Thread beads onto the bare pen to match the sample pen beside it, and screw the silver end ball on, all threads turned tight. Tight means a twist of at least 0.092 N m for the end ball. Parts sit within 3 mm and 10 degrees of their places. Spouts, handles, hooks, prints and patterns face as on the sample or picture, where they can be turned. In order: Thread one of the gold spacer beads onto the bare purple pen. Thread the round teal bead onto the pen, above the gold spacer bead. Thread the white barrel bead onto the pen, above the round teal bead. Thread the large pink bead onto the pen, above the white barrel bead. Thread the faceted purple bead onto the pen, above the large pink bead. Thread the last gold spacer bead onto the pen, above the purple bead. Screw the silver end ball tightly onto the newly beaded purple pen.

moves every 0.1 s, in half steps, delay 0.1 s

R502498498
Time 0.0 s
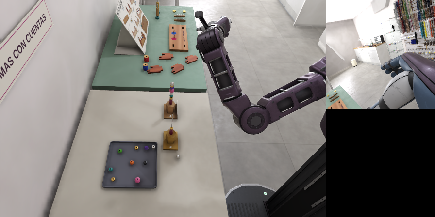C548 R544601445475545586590478538081t513490603i518589604m503590605r489590602l476588586e569633362

Rm500499500
Ri498500500m500484499r500491501l500498501
Ri496500500m500463488r500464495l502480506
Ri496500500m501453468r502446473l505455497
Ri497500500m502465463r502457456l506449473
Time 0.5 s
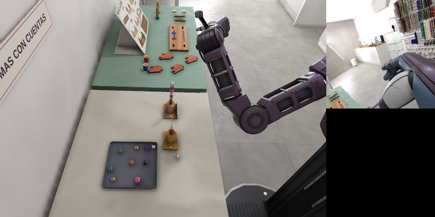C548 R544601445475545586590478538068t513490603i514589604m504552592r490553596l478565591e569633362

Rl503468461
Rm501496489l502490471
Rm500499494
Rr500500496l501500495
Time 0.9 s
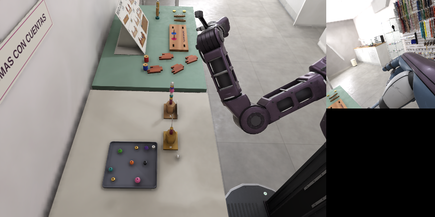C548 R544601445475545586590478538061t513489603i513589604m505536565r491533559l482533554e569633362

R502504496m500500497r500501497l500500496
R502516496r500501497l500501498e500518500
R502534496l500500499e500536500
R502548498e500550500
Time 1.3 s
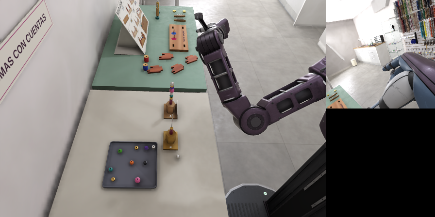C548 R544605445475545586590478538061t513489603i513589604m505536563r491534556l482533551e569637362

R502556498e504554498
R502552498e502550498
R504548498e502548500
R502540498e500544500
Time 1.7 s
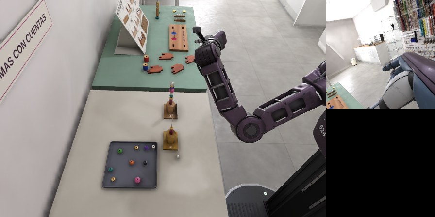C548 R544615445475545586590478538061t513489603i513589604m505536563r491534556l482533550e569647362

R502536498e498542500
R502524498e494532502
hold
hold
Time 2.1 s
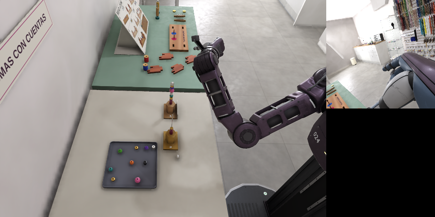C548 R544621445475545586590478538061t513489603i513589604m505536563r491534556l482533550e569653362

hold
hold
hold
hold
B503505497
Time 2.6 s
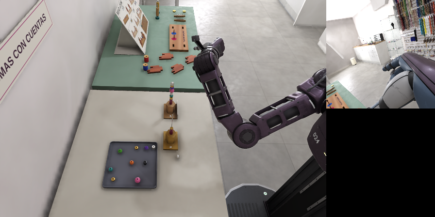C548 R544621445475545586590478538061t513489603i513589604m505536563r491534556l482533550e569653362

B508515492
B514528486
B520540480
B525548475
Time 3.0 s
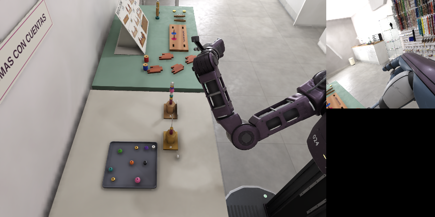C548 R543621441477545586591478536061t513489603i513589604m505536563r491534556l482533550e564653355

R498500494 B529553472
B530556471
B528553473
B525548475
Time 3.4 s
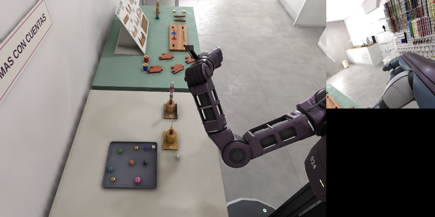C548 R539621426484545588593478528061t513489603i513589604m505536563r491534556l482533550e554653339

B521540479
B515529485
B509517491
hold
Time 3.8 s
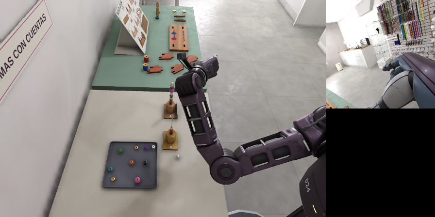C548 R535621416489545589595478523061t513489603i513589604m505536563r491534556l482533550e547653331

hold
hold
hold
hold
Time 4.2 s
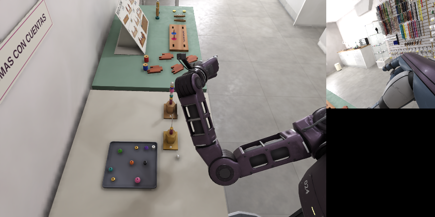C548 R536621417489545589595478523061t513489603i513589604m505536563r491534556l482533550e547653331

hold
hold
hold
Rt500508501i500492501
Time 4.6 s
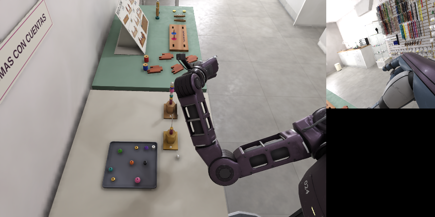C548 R536621417489545589595478522061t513489603i513589604m505536563r491534556l482533550e547653331

Rt500511497i500489497
Rt500512494i500486490
Rt500512488i500488487
Rt500512489i500490490
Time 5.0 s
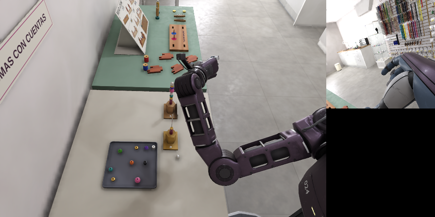C548 R536621417489545589595478522037t513504598i513571596m505536563r491534556l482533550e547653331

Rt501512493i501490496
Rt501510497i501491499
Ri501495500
Rt500503499i500497500
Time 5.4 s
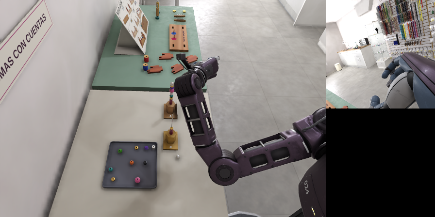C548 R536621417489545589595478522019t514517591i514561592m505536563r491534556l482533550e547653331

hold
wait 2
Rt500502499i501495498m500500499r500500499l500500499
Rt500501500i500499500m500501500r501500500l501500500
Rt501503499i501496498m500500499r500500499
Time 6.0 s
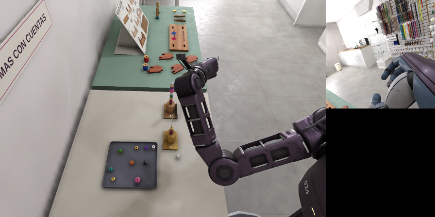C548 R536621417489545589595478522015t514519590i514557591m505536562r491534555l482533550e547653331

Rt500500501i499502501m500500501r500500501
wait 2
Ri500501500
hold
R504498496
R504496494
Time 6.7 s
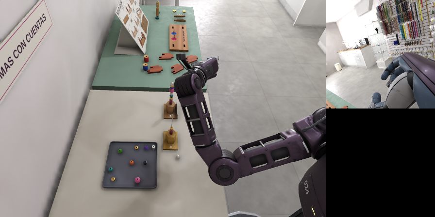C548 R536621417489545589595478522016t514520591i514559591m505537563r492534556l483533550e547653331

hold
hold
hold
hold
R504494500502502498500
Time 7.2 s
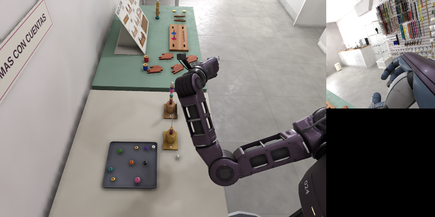C548 R536621416489545589595478522016t514520591i514559591m505537563r492534556l483533550e547653331

R514484504506504494500
R526466508512510488500e500506528
R542446513518518482500e499510546
R554426513524526476500e499512564
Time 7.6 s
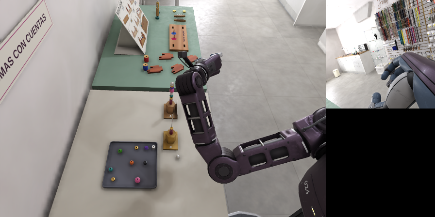C548 R541614418499539592594469514016t514520591i514559591m505537563r492534556l483533550e546654336

R564410507528532468500e503514576
R572396495533540463500e509514590
R576384479537548459500e516512602
R575380459541558457500e524510614
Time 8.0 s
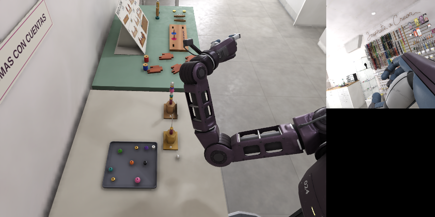C548 R555594418530515594583448482016t514520591i514559591m505537563r492534556l483533550e548657353

R567382435543568455500e536508623
R553392413545574455500e546502627
R536406395547580459500e558494629
R514428382547584463500e568486627
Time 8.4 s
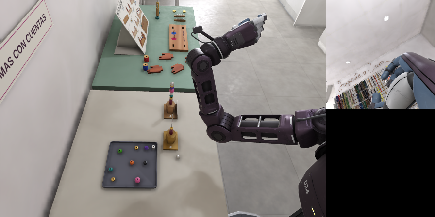C548 R567571402570476567544441433016t514520591i514559591m505537563r492534556l483533550e556657377

R494454376549588467500e578478623
R476484378550588473500e584472615
R462512387552586479500e588462605
R452536401554580485500e591456593
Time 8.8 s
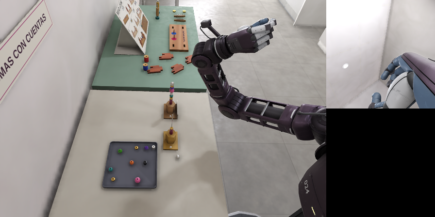C548 R563566377585448506485465407016t514520591i514559591m505537563r492534556l483533550e571651399

R449554421552572489500e591454579
R451566441550564493500e585454565
R455572461548556495500e579454553
R460572477544548497500e567456541
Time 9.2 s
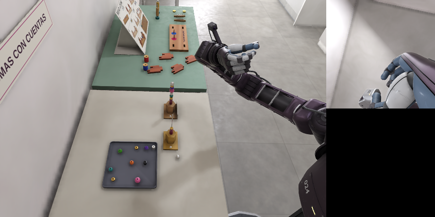C548 R553578363572450452444498417016t514520591i514559591m505537563r492534556l483533550e588643412

R468564489538538499500e560462531
R476554496532528499500e548468523
R484540498524520498500
R492522498514512500500
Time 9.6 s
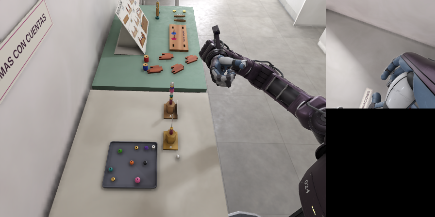C548 R547590361559463428428515433016t514520591i514559591m505537563r492534556l483533550e597636417

R498508498
hold
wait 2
R500500496502500500500
R494508492504502498500
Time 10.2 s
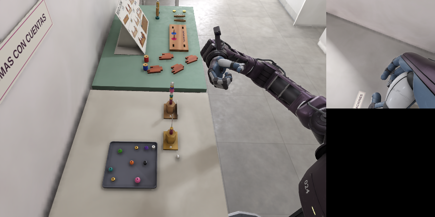C548 R547591361557465426426517435016t514520591i514559591m505537563r492534556l483533550e598636417

R482522486510504496500
R468542480520506494500
R456558473530508494500
R445576467538512493500
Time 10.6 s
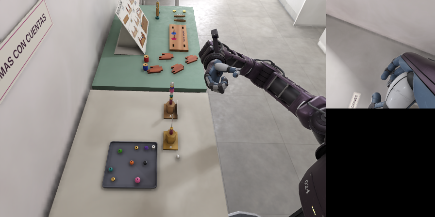C548 R542597359554471421425525439016t514520591i514559591m505537563r492534556l483533550e595636416

R437594465546516491500e474494494
R429608467554518491500e468490491
R422620475562520491500e464488489
R418628485568522493500e460484487
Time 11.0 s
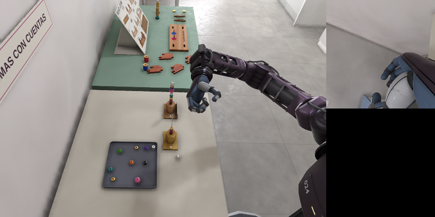C548 R529618352544496410422547459016t514520591i514559591m505537563r492534556l483533550e588635414

R418630499574524495500e458482485
R420628513580526499500e456480483
R420620531584526503500e460476483
R421604549584526507500e462470483
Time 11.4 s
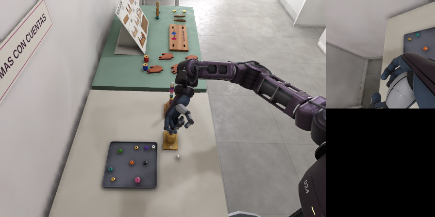C548 R512645353530540414420560500016t514520591i514559591m505537563r492534556l483533550e579631411

R423582565584524511500e462468481
R427560577582524517500e464468481
R433536581578522519500e470462484
R441514579574518521500e472462484
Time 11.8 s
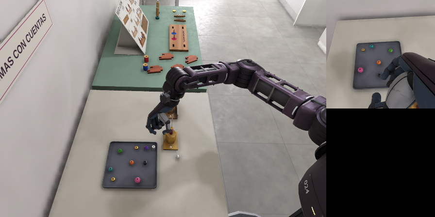C548 R496662368513583445419541542016t514520591i514559591m505537563r492534556l483533550e571625407

R447496573566514521500e476470484
R455484565558512521500e482476488
R465478553546510519500e488476490
R475478538534506515500
